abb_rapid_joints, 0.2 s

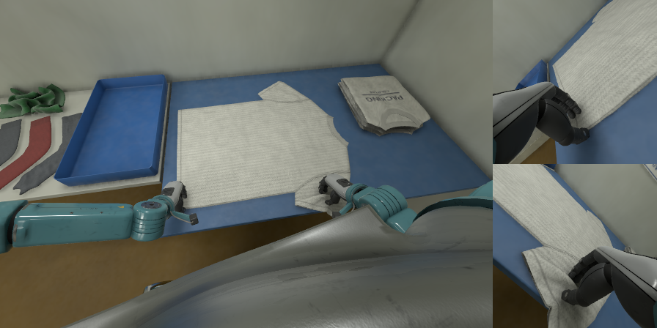R joints -42 23 14 130 15 -49 19, 252 -361 16, 1 0 -100, 98 -17 1, 25, tips 15 25 125, 21 64 126, 4 66 126. L joints 75 30 -123 113 8 -66 109, 396 101 16, 4 -1 -100, -98 18 -4, 30, tips 15 -21 124, 21 -66 126, 4 -67 125. Torso joints 368. Base. Head -20 58. Camera 112 -23 610, 50 -18 -85, -34 -94 0
T_ROB_R: MoveAbsJ [-41.8,23.4,14.3,129.9,14.7,-49.5,19.4], vmax, fine, tool0;
T_ROB_R: g_MoveTo 25.2;
T_ROB_R: Set_thumb [14.5,25.0,125.0];
T_ROB_R: Set_index [21.0,64.3,126.1];
T_ROB_R: Set_middle [4.2,66.1,125.5];
T_ROB_L: MoveAbsJ [74.6,30.0,-123.5,112.7,8.5,-66.3,108.7], vmax, fine, tool0;
T_ROB_L: g_MoveTo 30.4;
T_ROB_L: Set_thumb [15.1,-20.9,124.3];
T_ROB_L: Set_index [21.0,-65.9,125.8];
T_ROB_L: Set_middle [4.3,-66.8,125.2];
Set_torso [367.9];
Set_base [0.0,0.0,0.0];
Set_head [-19.9,57.9];

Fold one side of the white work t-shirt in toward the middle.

T_ROB_R: MoveAbsJ [-41.2,23.5,14.1,129.3,14.8,-49.4,19.4], vmax, fine, tool0;
T_ROB_R: g_MoveTo 13.3;
T_ROB_R: Set_thumb [15.5,32.0,124.0];
T_ROB_R: Set_index [21.0,56.3,125.1];
T_ROB_R: Set_middle [4.2,61.7,124.6];
T_ROB_L: MoveAbsJ [74.5,29.7,-123.4,111.8,8.5,-65.9,108.6], vmax, fine, tool0;
T_ROB_L: g_MoveTo 20.3;
T_ROB_L: Set_thumb [15.3,-25.8,124.2];
T_ROB_L: Set_index [21.0,-58.9,124.8];
T_ROB_L: Set_middle [4.3,-61.7,125.1];
